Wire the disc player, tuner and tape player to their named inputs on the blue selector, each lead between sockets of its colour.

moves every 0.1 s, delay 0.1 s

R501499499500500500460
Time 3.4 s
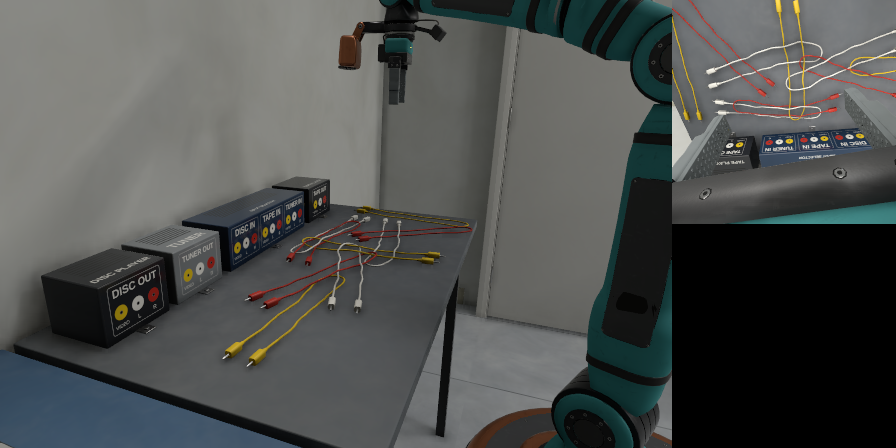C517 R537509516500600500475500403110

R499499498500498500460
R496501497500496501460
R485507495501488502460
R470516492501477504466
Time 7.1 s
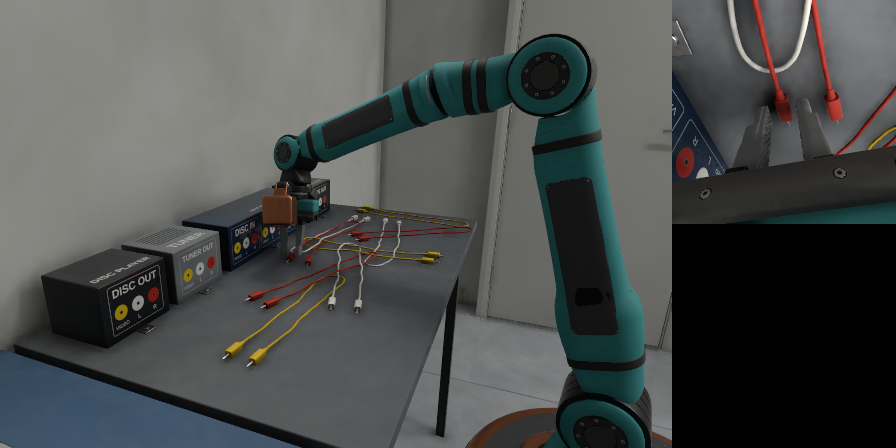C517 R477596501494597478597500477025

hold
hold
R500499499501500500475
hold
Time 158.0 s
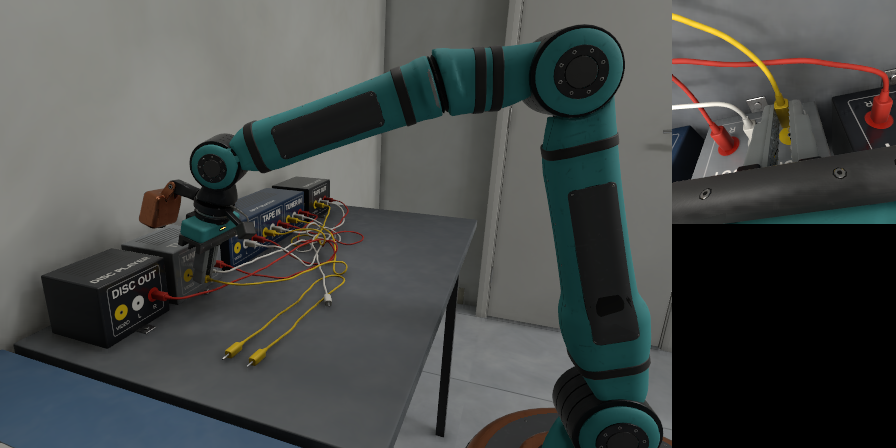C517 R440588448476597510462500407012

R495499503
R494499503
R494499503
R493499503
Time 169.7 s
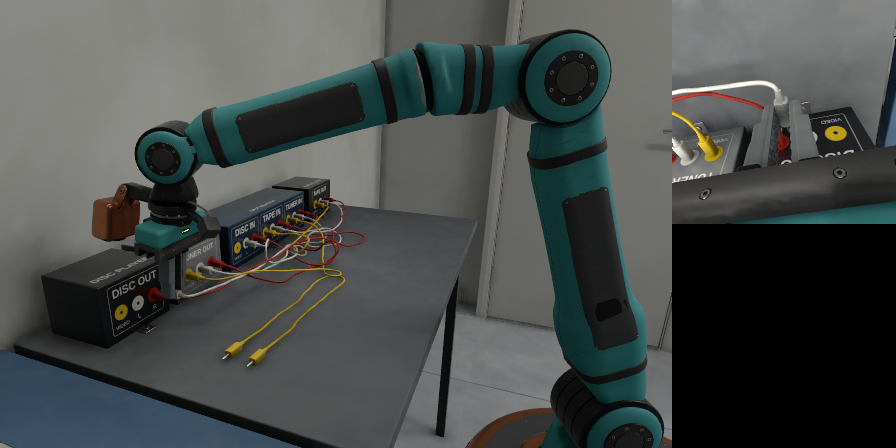C517 R437582420489599506463501407012

R494502498
R495502498
R495502498
R495502498
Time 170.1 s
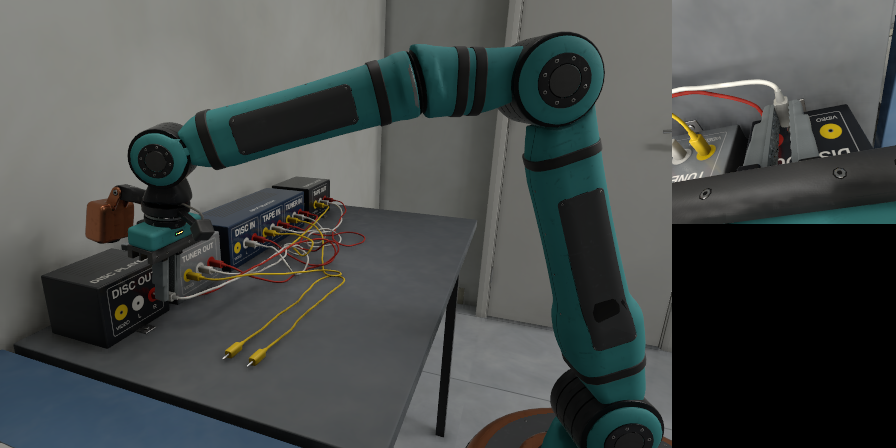C517 R434583419489599505463501407012

R495502498
R495502498
R495502498
R495503499
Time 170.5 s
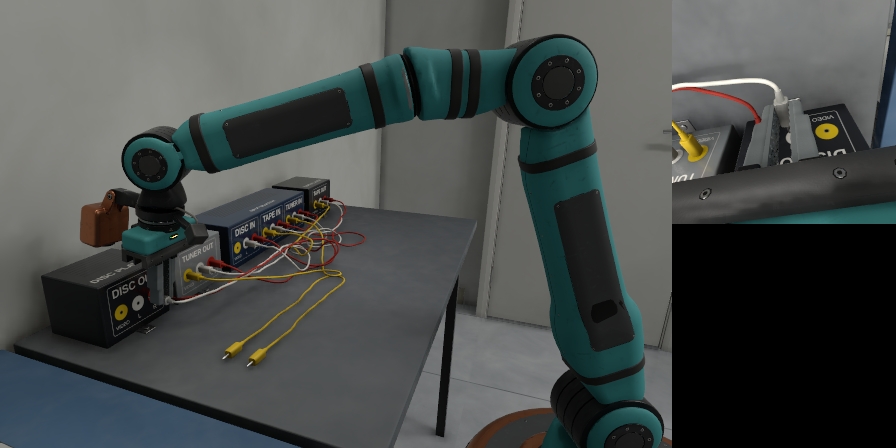C517 R432584419489599505463501407012

R495504500
R496504500
R497504500
R498504501
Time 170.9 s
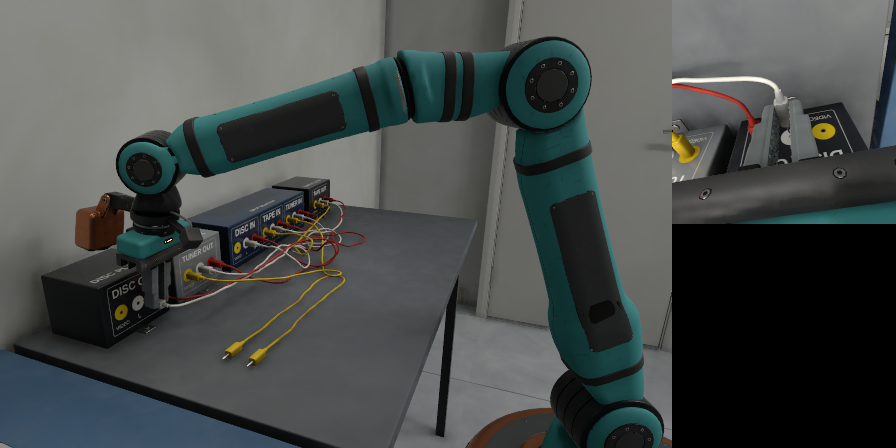C517 R431585418488599505463501407012

R499503501
hold
hold
hold
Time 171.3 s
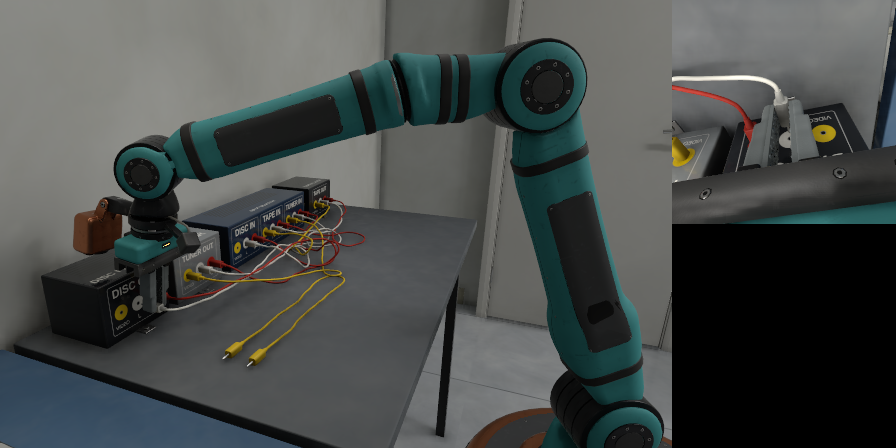C517 R430587418488599505462501407012

R501499501
R499499502
R497499504500500501500
R495499504
R495499504
R494499503
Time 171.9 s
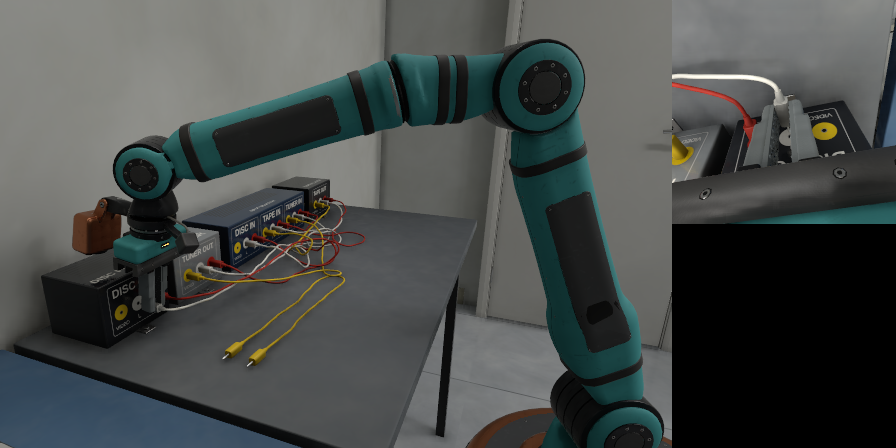C517 R429587419488599505463500407012

R494499503
R494498503
R494499504
R493499504
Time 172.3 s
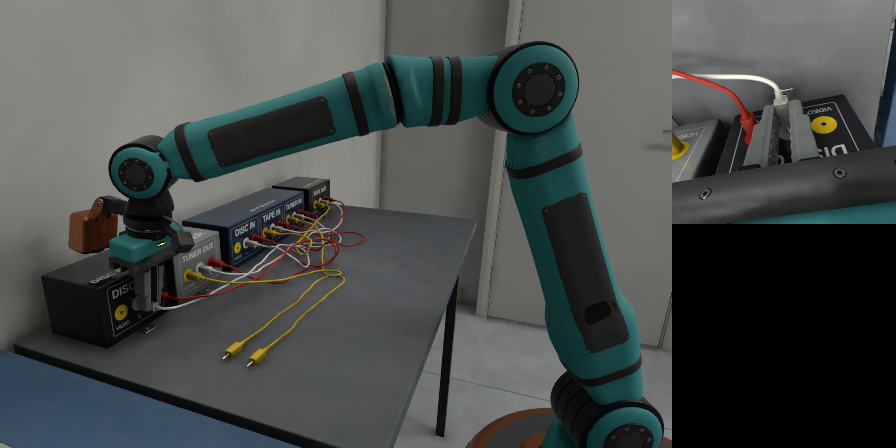C517 R427587420488599505462501407012

R493499504
R493499504
R492499505
hold
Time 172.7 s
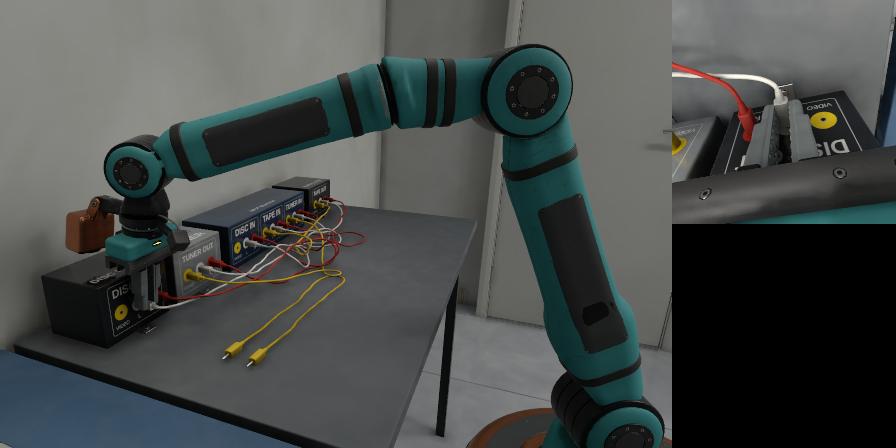C517 R425587420489599505463501407012

hold
hold
R499499502
R502499501
hold
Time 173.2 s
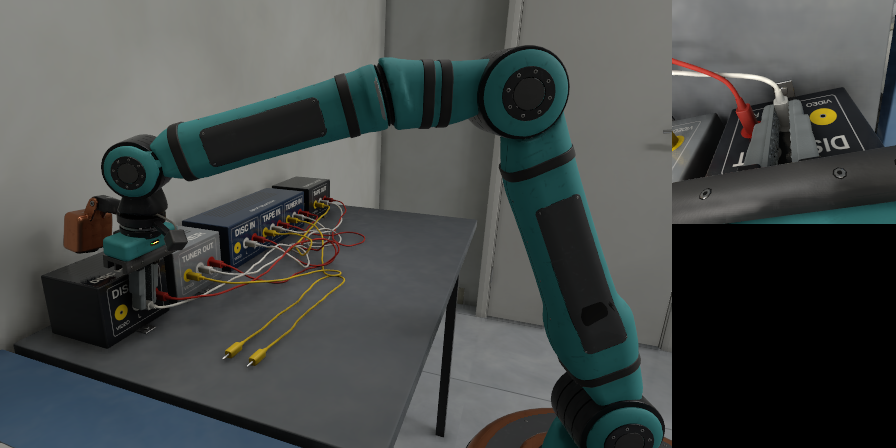C517 R424587421489599505463500407012

R502499501
hold
hold
R502499501500501500516
hold
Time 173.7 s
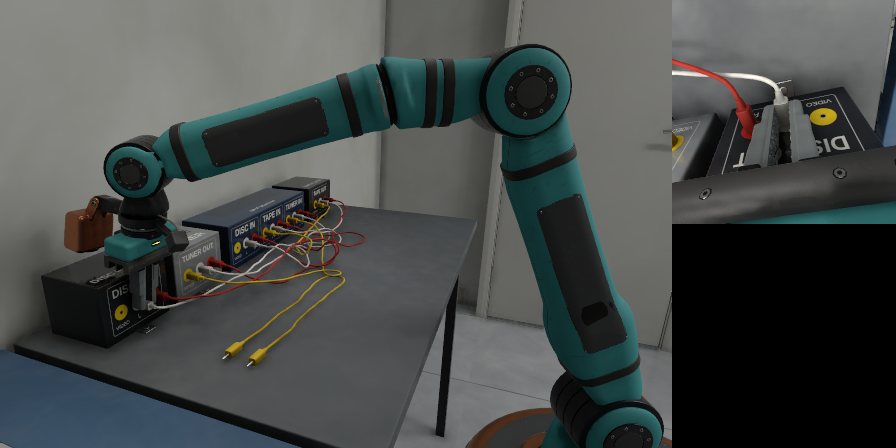C517 R424587421488599505463500407012

hold
hold
R502494500
R505486499
R509479497500498500500
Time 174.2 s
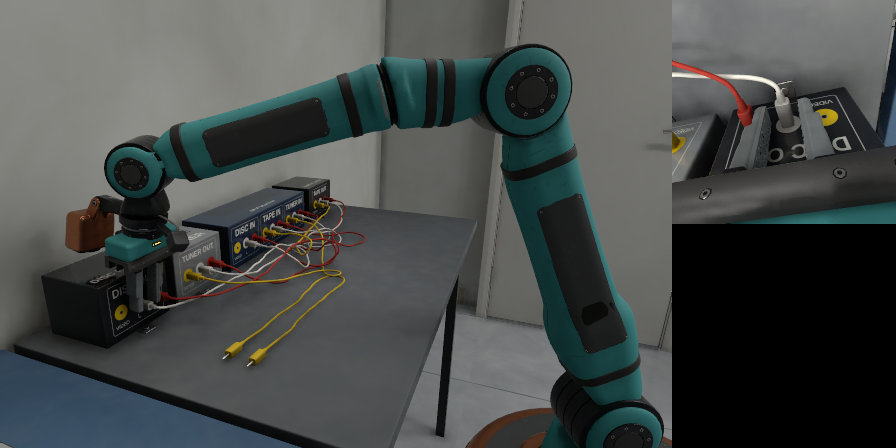C517 R425587421488599505462500408028

R513476496500495501500
R520480493500485502500
R529487489500472502500
R539493484501458503500
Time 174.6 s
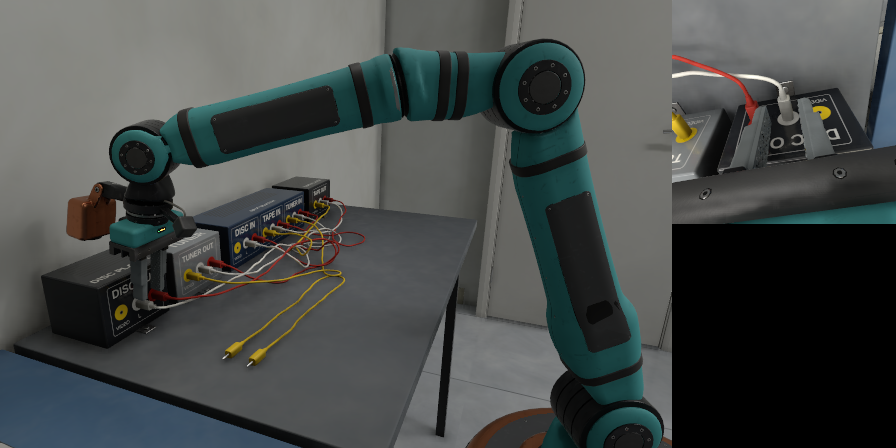C517 R428581419487599505468500405028

R546497481500447504500
R552498479499440505500
R554499478498437505500
R554499478497438505500
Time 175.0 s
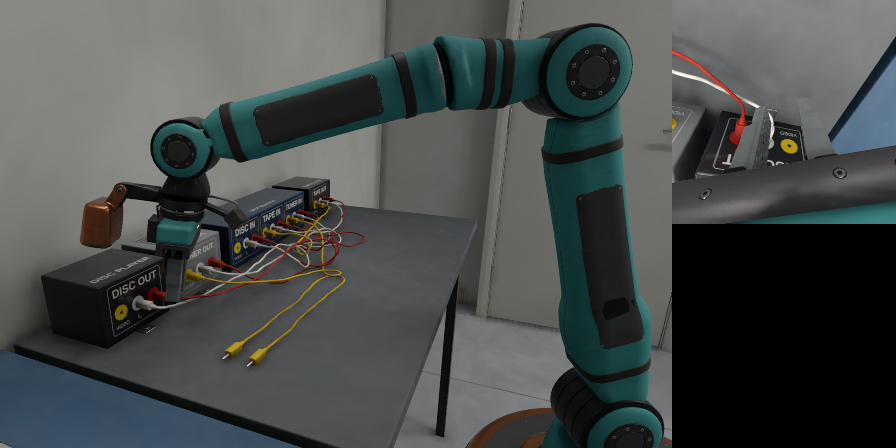C517 R442579413483598496522500403028

R551499478497440504500
R544502482496449503500
R533509486497462501500
R521514492498476500500
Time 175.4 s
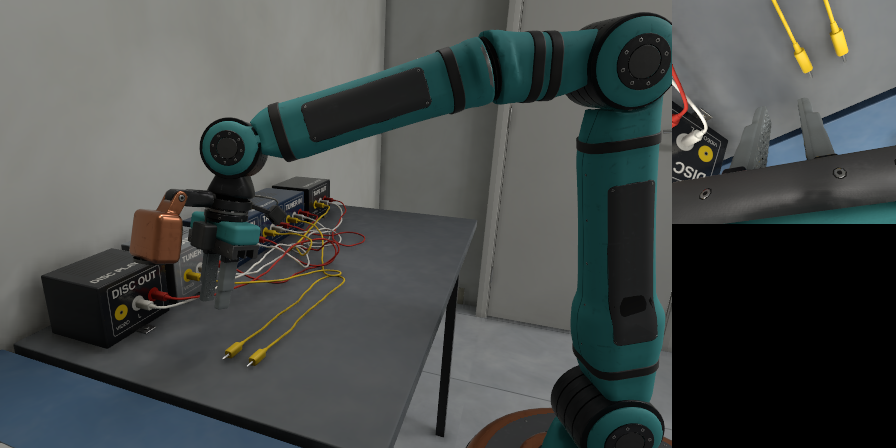C517 R459579406485597482580501440028

R511516496
R505513499499495500500
hold
hold
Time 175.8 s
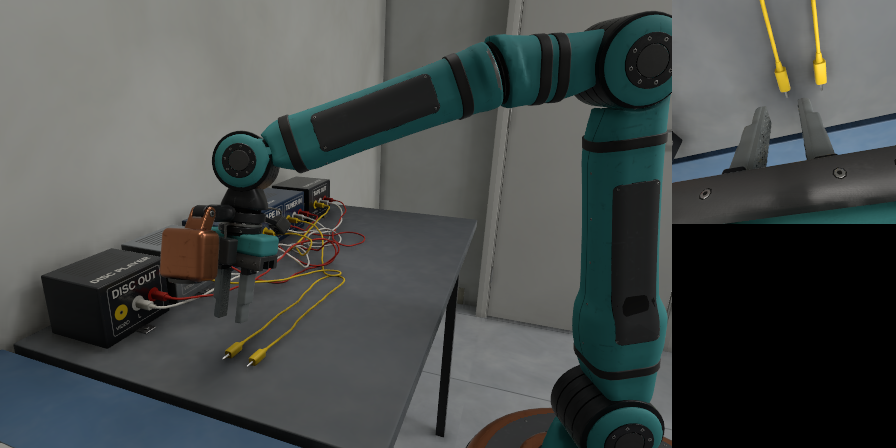C517 R464584404489597477591500458028

hold
hold
R500501500
R500504500
R501512500
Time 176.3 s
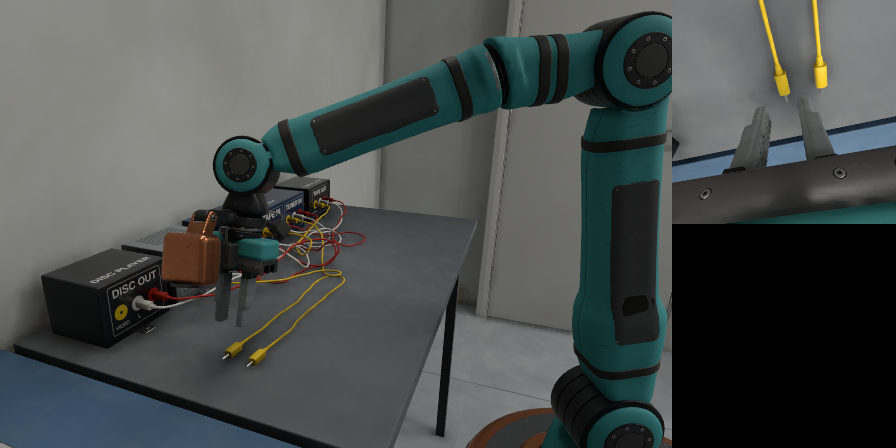C517 R464586404489597477591500458028

R502520501
R502526501
R501527501
R501521500
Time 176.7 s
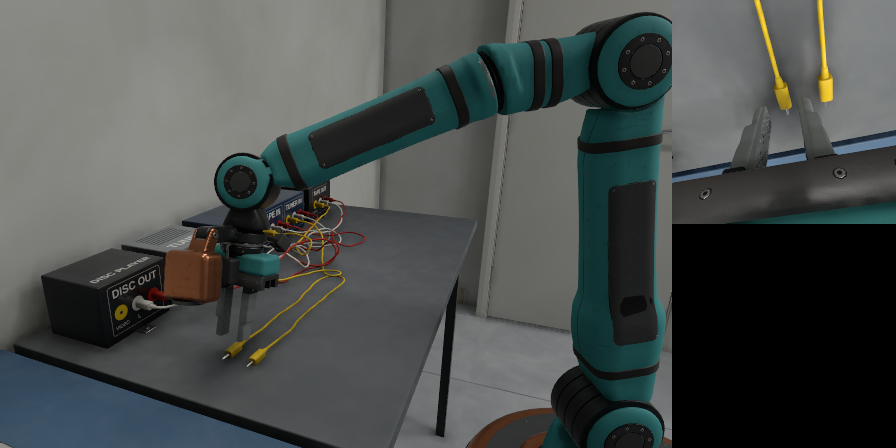C517 R464593404489597477591500458028

R501513500
R501506500
R501502501
hold
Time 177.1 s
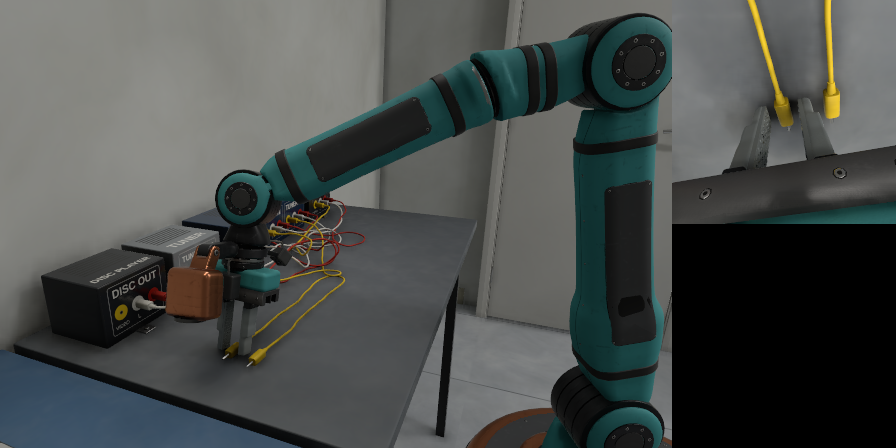C517 R464598404489597477591500458028

R501499501500500500472
hold
hold
hold
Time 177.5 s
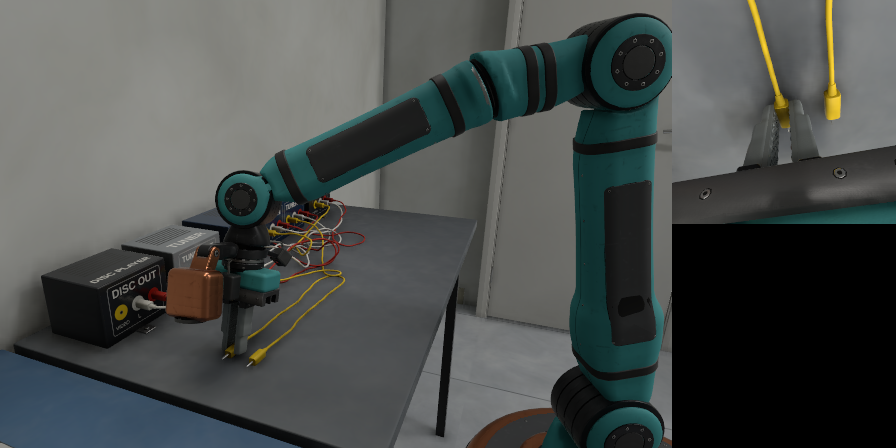C517 R464598404489597477591500458012

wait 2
R501492500
R501483500
R499465500500502500500
R496453501500506500500
R488454502500517500500
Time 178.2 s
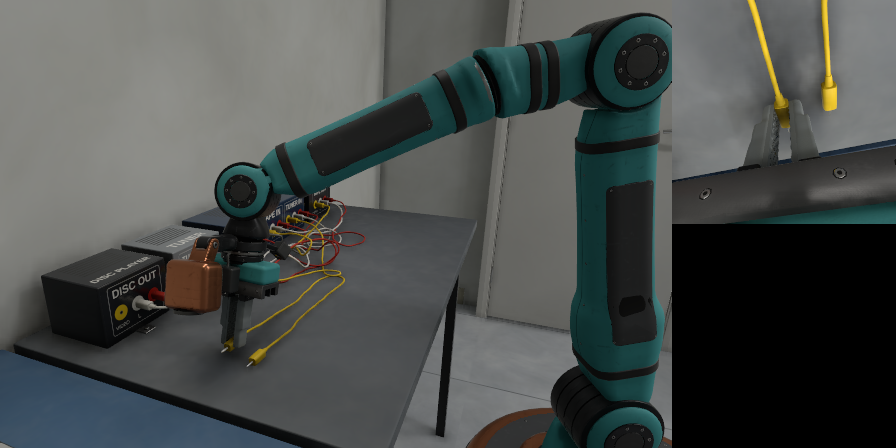C517 R464593404489597477591500458012

R479466503500530500500
R469481504500543500500
R462491505500552500500
R459496505500556500500
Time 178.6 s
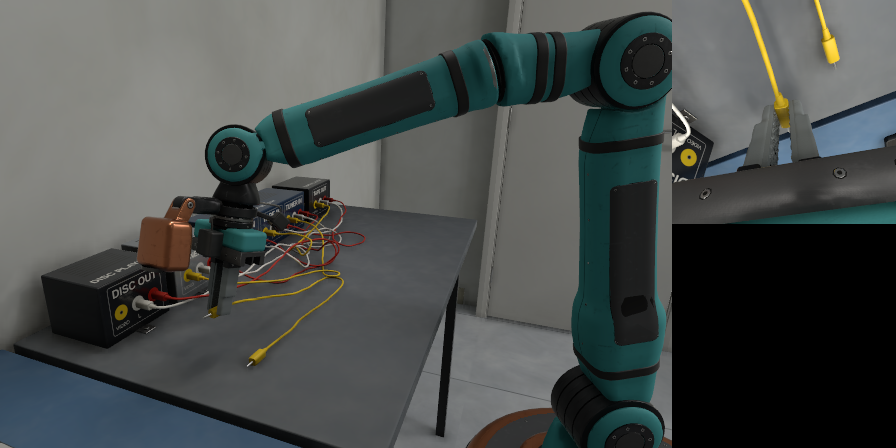C517 R458581405484597481575500433012

R459498505500558500500
R458499505501558501500
R459499505501557501500
R463500505501550501500
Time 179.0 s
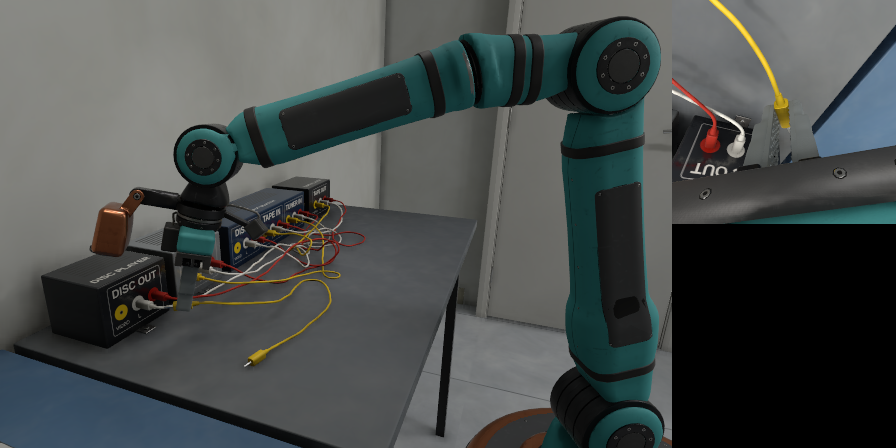C517 R444580407477597495518499402012

R468502505500541500500
R473509507500527500500
R476516508500515500500
R481518508
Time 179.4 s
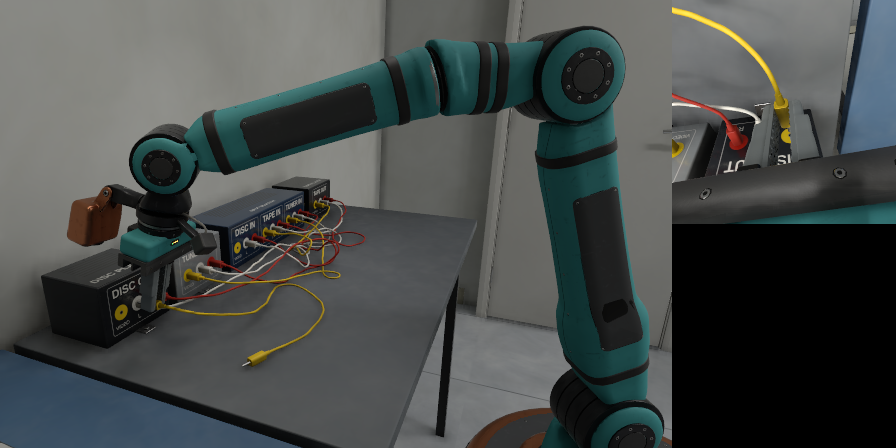C517 R432581408477597508467500406012

R487515506
R493508503
R498503502500500501500
hold
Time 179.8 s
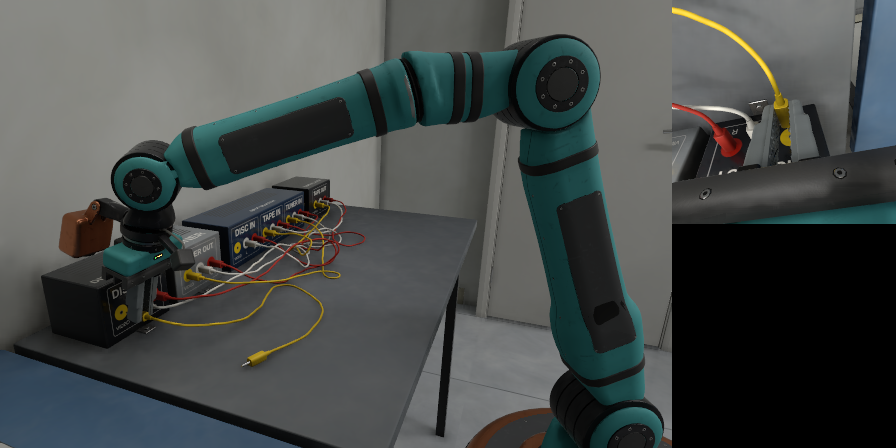C517 R427587410478597509462500407012

hold
hold
hold
R499498501
R497498502500500499500
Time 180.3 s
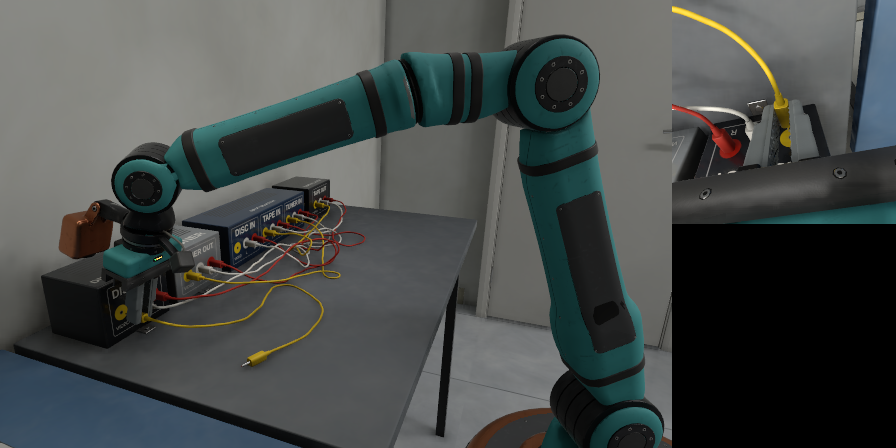C517 R427587410477597509462500407012

R495498503
R495499504
R495499504
R495498504
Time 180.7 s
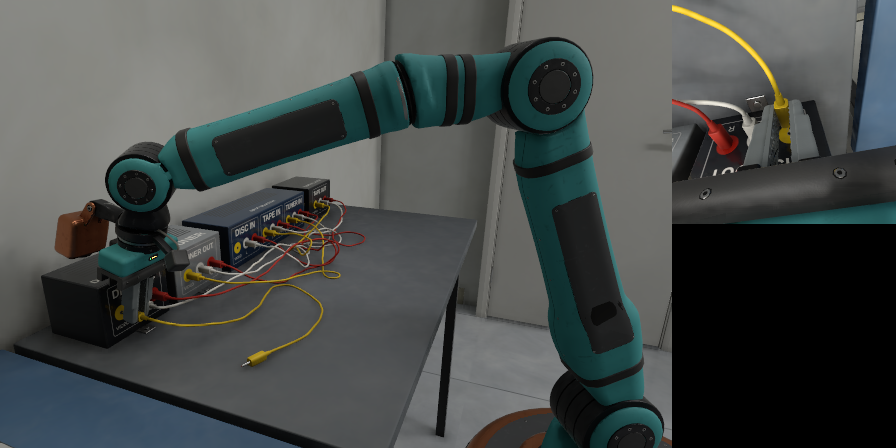C517 R425588411478597509462500407012

R494498503
R494498504
R494499504
R494499504
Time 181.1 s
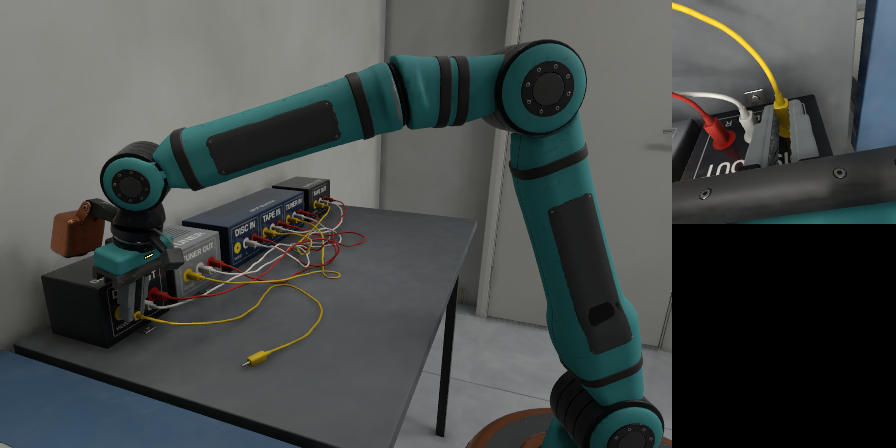C517 R423587412479597509462500407012

R494499504
R493499504
hold
R496499503
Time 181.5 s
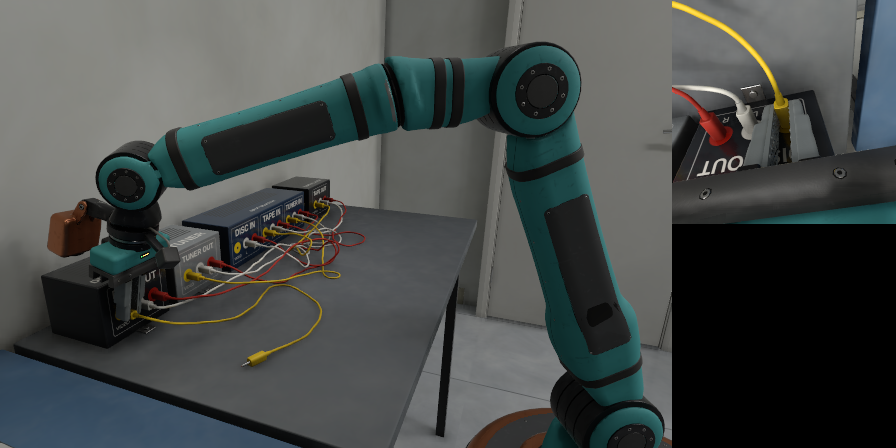C517 R421587413479597509462500407012

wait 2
R499499502
R502499501
hold
R502499501
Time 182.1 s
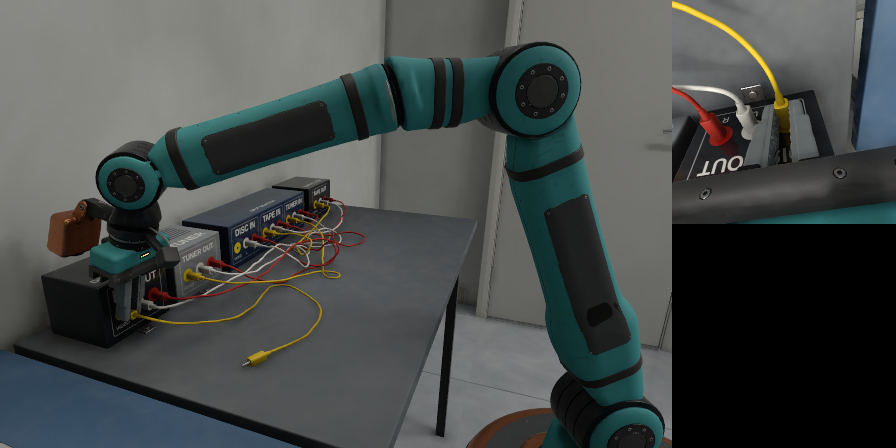C517 R421587413479597509463500407012

hold
hold
R501498501500500500500
hold
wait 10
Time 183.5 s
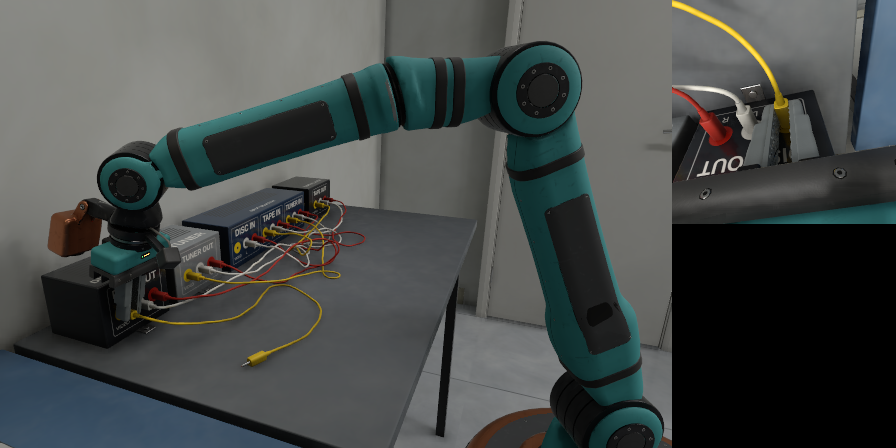C517 R421587413478597509463500407012

R501498501500500500516
hold
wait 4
R501498500
R504493499
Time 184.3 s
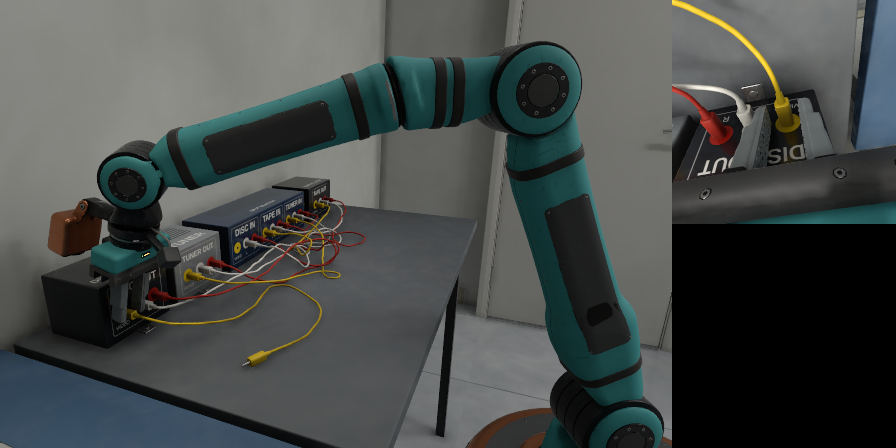C517 R421587413478597509463500407028

R507486498
R512479497500499500500
R516475496500496500500
R527480493500487501500
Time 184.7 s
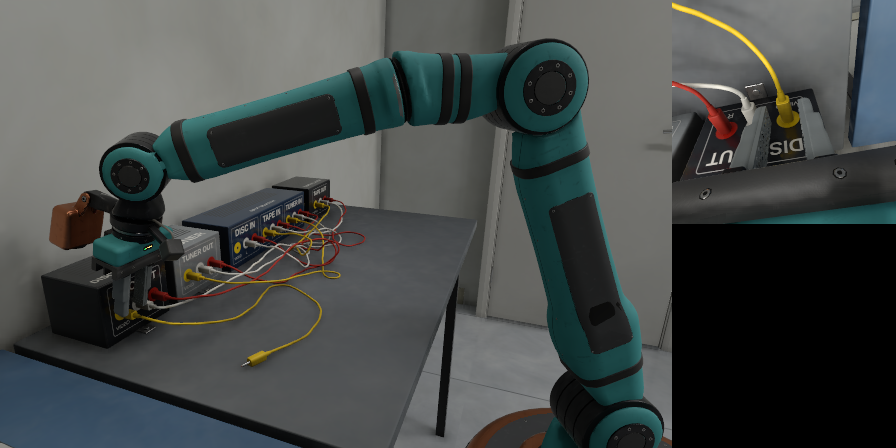C517 R424583412479597509463500407028

R539488490500477501500
R556495487500464501500
R568498483500455501500
R577499481500449500500
